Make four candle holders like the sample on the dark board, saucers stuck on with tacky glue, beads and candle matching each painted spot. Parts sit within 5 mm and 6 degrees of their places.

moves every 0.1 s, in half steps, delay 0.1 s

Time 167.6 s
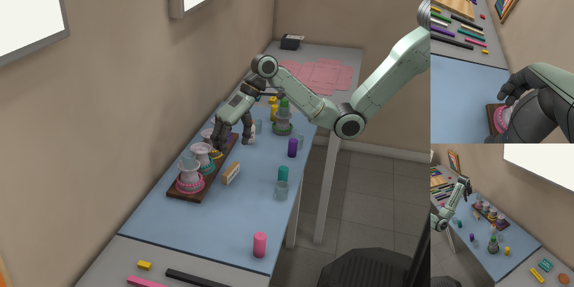C531 R524672526499600500415499447066t520513649i531599650m509600650r487549580e614665547

R614532482500510498500
R610546483498510498500
R601560485499510496500
R585576488501508496500
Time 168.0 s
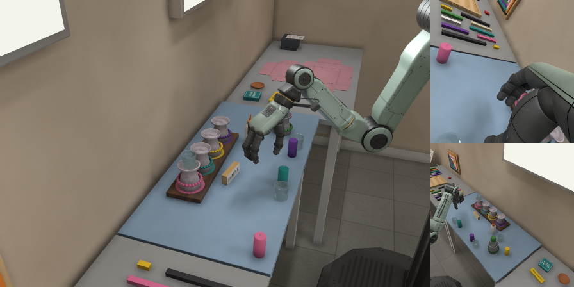C531 R545681523499600500412499453066t520513649i531599650m509600650r487549580e639675546

R563588491500508498500
R538584494
R517572498500504500500
R506546499
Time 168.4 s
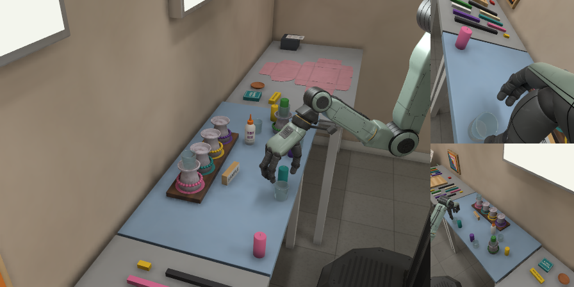C531 R554698522500600500410500457067t520513649i531599650m509600650r487549580e657678547

hold
hold
R500516500
R500534500
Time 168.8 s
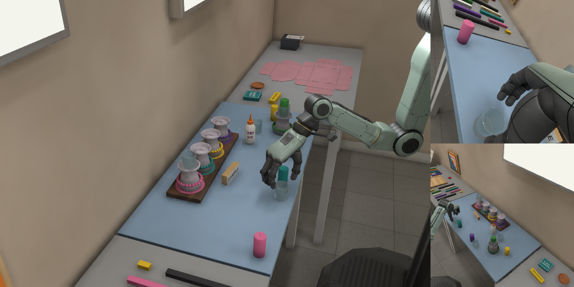C531 R555702522499600500409499457067t520513649i531599650m509600650r487549580e659678547

R500538500
R500530500500500500500
R500518500
hold
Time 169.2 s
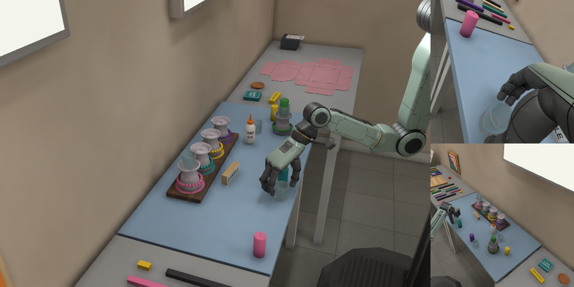C531 R555709522500600500410500457067t520513649i531599650m509600650r487549580e661678547

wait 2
Rt500504500i500496500m500496500
Rt500507500i500493500m500493500
Rt500510500i500490500m500490500
Rt500511500i500489500m500489499
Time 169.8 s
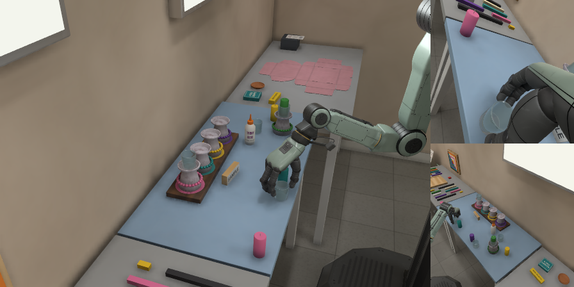C531 R555709522500600500409500457054t520519649i531592650m509593650r487549580e661678547

Rt500510500i500495500m500494500
Rt500502500i500495500m500494500
Rt500499500i499499500m500499500
Rt500503499i499496499m499497499r500500498
